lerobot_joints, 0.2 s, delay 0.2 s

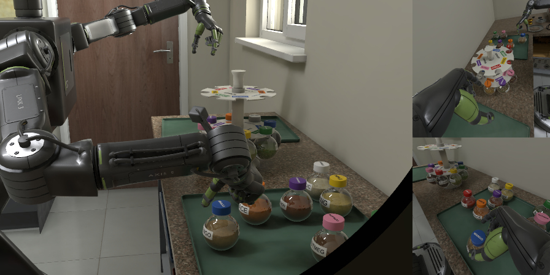R joints 21 65 -16 84 111 -75 -21, 431 -356 122, -29 49 -82, 87 49 -1, 46, tips 15 5 124, 15 89 126, 6 44 74, -10 40 66, -21 39 59. L joints 104 56 -85 53 127 -95 -39, 513 378 340, -26 -22 -94, -64 77 0, 48, tips 15 -4 124, 15 -89 126, 7 -43 74, -10 -40 66, -22 -39 59. Torso joints 448. Base. Camera 264 -1141 489, 16 94 -29, 99 -17 0
{"right_j1.pos": 20.9, "right_j2.pos": 64.7, "right_j3.pos": -15.6, "right_j4.pos": 84.3, "right_j5.pos": 110.9, "right_j6.pos": -75.1, "right_j7.pos": -20.5, "right_grip.pos": 48, "right_thumb_x.pos": 15.1, "right_thumb_y.pos": 5.0, "right_thumb_z.pos": 124.4, "right_index_x.pos": 15.0, "right_index_y.pos": 88.6, "right_index_z.pos": 125.7, "right_middle_x.pos": 6.4, "right_middle_y.pos": 43.6, "right_middle_z.pos": 73.9, "right_ring_x.pos": -9.9, "right_ring_y.pos": 40.3, "right_ring_z.pos": 65.8, "right_little_x.pos": -21.0, "right_little_y.pos": 39.1, "right_little_z.pos": 59.3, "left_j1.pos": 103.8, "left_j2.pos": 56.2, "left_j3.pos": -85.5, "left_j4.pos": 52.8, "left_j5.pos": 126.9, "left_j6.pos": -95.5, "left_j7.pos": -39.1, "left_grip.pos": 50, "left_thumb_x.pos": 15.5, "left_thumb_y.pos": -3.7, "left_thumb_z.pos": 124.1, "left_index_x.pos": 14.9, "left_index_y.pos": -89.1, "left_index_z.pos": 125.6, "left_middle_x.pos": 6.6, "left_middle_y.pos": -43.3, "left_middle_z.pos": 74.2, "left_ring_x.pos": -9.9, "left_ring_y.pos": -40.4, "left_ring_z.pos": 65.8, "left_little_x.pos": -21.6, "left_little_y.pos": -39.3, "left_little_z.pos": 59.3, "t1.pos": 447.6, "forward.pos": 0.0, "left.pos": 0.0, "turn_left.pos": 0.0}

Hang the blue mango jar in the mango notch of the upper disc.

{"right_j1.pos": 19.8, "right_j2.pos": 62.6, "right_j3.pos": -16.4, "right_j4.pos": 82.7, "right_j5.pos": 109.5, "right_j6.pos": -73.8, "right_j7.pos": -22.6, "right_grip.pos": 48, "right_thumb_x.pos": 15.1, "right_thumb_y.pos": 4.9, "right_thumb_z.pos": 124.4, "right_index_x.pos": 15.0, "right_index_y.pos": 89.4, "right_index_z.pos": 125.6, "right_middle_x.pos": 6.4, "right_middle_y.pos": 43.4, "right_middle_z.pos": 73.8, "right_ring_x.pos": -9.9, "right_ring_y.pos": 40.2, "right_ring_z.pos": 65.7, "right_little_x.pos": -20.7, "right_little_y.pos": 39.1, "right_little_z.pos": 59.5, "left_j1.pos": 103.8, "left_j2.pos": 56.2, "left_j3.pos": -85.5, "left_j4.pos": 52.8, "left_j5.pos": 126.9, "left_j6.pos": -95.5, "left_j7.pos": -39.1, "left_grip.pos": 49, "left_thumb_x.pos": 15.5, "left_thumb_y.pos": -3.0, "left_thumb_z.pos": 123.9, "left_index_x.pos": 14.9, "left_index_y.pos": -89.6, "left_index_z.pos": 125.5, "left_middle_x.pos": 6.7, "left_middle_y.pos": -43.3, "left_middle_z.pos": 73.6, "left_ring_x.pos": -9.9, "left_ring_y.pos": -40.4, "left_ring_z.pos": 65.5, "left_little_x.pos": -21.0, "left_little_y.pos": -39.4, "left_little_z.pos": 58.8, "t1.pos": 447.6, "forward.pos": 0.0, "left.pos": 0.1, "turn_left.pos": 0.0}
